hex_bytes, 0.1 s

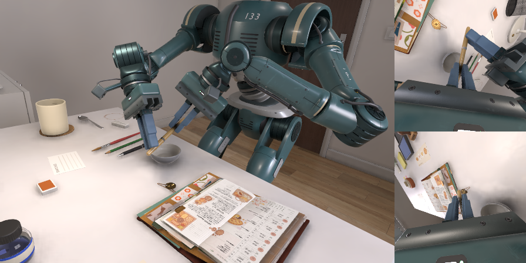R -89 247 509, 31 82 -49, -54 57 61, 10. L -36 222 563, -57 81 9, -78 -58 25, 9. Camera 341, 2 39 92, 100 -6 0

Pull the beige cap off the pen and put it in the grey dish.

81C80780D800800800FFF7EA7FC7EB800800800FFF
